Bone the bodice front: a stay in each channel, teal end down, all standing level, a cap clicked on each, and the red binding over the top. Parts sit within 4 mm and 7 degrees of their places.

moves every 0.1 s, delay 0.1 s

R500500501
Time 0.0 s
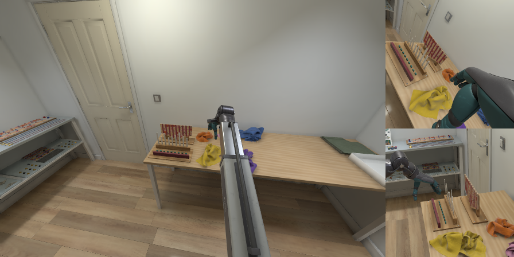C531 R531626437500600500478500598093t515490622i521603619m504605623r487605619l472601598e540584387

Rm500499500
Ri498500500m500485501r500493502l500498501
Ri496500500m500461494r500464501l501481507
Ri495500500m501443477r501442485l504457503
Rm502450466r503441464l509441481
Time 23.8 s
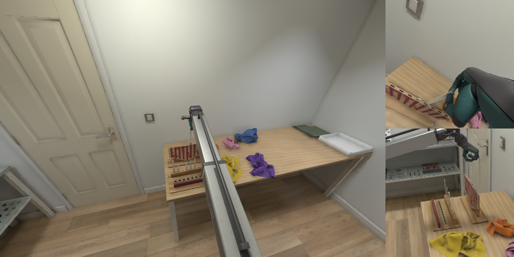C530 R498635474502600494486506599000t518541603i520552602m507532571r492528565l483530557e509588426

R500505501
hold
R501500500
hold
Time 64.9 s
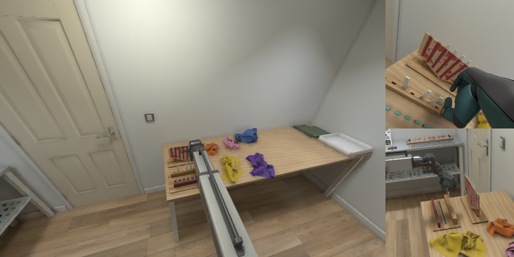C530 R498678436502600494485506599002t517532604i518563605m506536587r492531578l482532570e510625388

R501521500
R501524500t500502500i500498500
R500521501t500505500i501495499
R500514501
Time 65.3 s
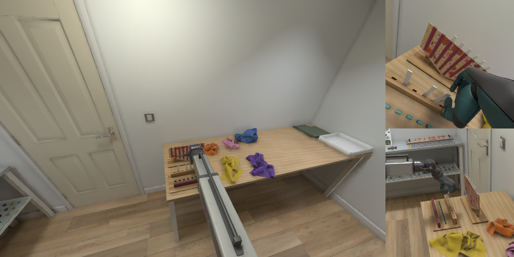C530 R498688436502600494485506599000t517534604i518561604m506536587r492531578l482532570e510633388

R500507500i501495499
R501502500t500502500i500496499
Ri500496499
Rt500502500i501496499
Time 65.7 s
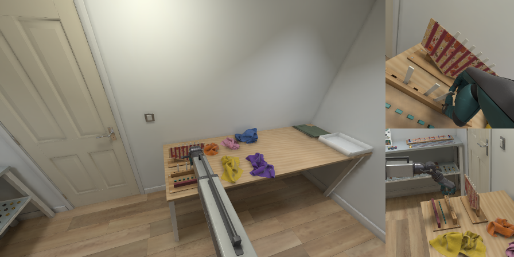C530 R498689436502600494485506599000t517538604i519556603m506536587r492531578l482532570e510635388

Rt500503500
Rt500503500
Rt500503498i500497498
Rt502510492i502490492m500499496r500499497l501499498
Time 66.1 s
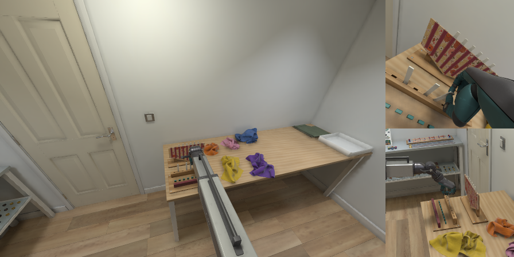C530 R498689436502600494485506599000t517540604i520554603m506536587r492531578l482532570e510635388

Rt503516487i504484487m500498496r500499496l501499496
Rt503517487i504484487m500498496r500499496l502499496
R500498501t503518487m500498496r500499496l502500496
R500487501m500498496r500499496l501500496
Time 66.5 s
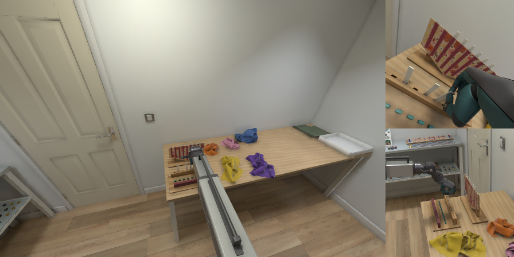C530 R498689436502600494485506599000t518541603i520552602m506534582r492530574l483531566e510635388

R500474500i504484487m500499496r500499496l501499496
R500460501m501499496r500499496l501499496
R499451503m501499496r500499496l500500496
R495449508m500499496r500499496
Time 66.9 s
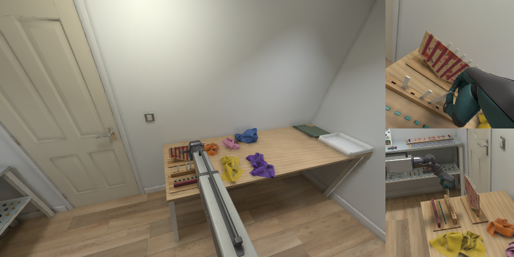C530 R497672437502600494485506599000t518541603i520552602m507532577r492528569l484530560e510621388

R491450515m500499496r500499496
R486454522m500500496r500500496l500500498
R482457527
R480458529
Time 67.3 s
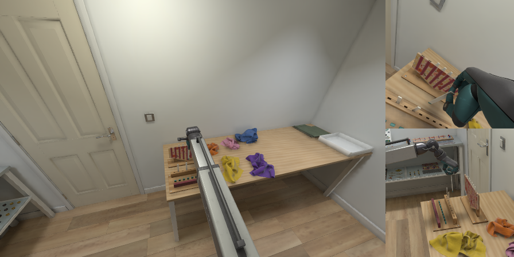C530 R491652446502600494486506599000t518541603i520552602m507532572r492528565l483531557e505603397

R477459529500500500500m500501498r500501498
R471468529
R465477529
R459487528
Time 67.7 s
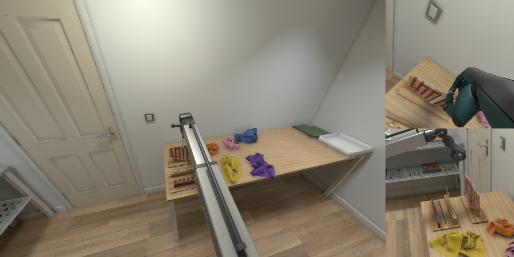C530 R478637458502600494486506599000t518541603i520552602m507533570r492529564l483531556e493590411

R458497525
R470507517
R483512509
R494508503
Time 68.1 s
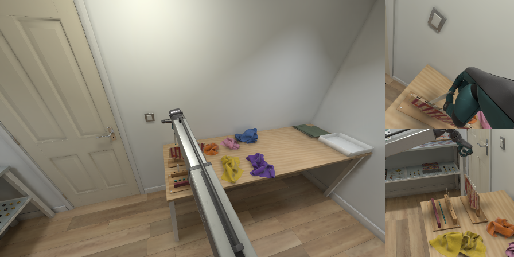C530 R464639466502600494486506599000t518541603i520552602m507533570r492529564l483531556e480591419

R499503501
hold
hold
hold
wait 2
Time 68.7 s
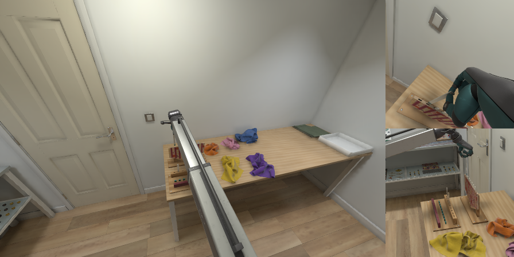C530 R464639466502600494486506599000t518541603i520552602m507533570r492529564l483531556e480592419

R502501500
R502503500
R502505501
R501505501
R501505500
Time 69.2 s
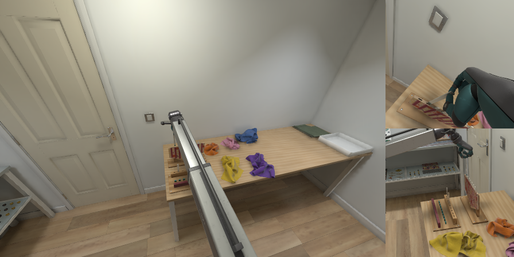C530 R464641466502600494486506599000t518541603i520552602m507533570r492529564l483531556e480593419

R501505500
R501505501
R501505501
R501505500
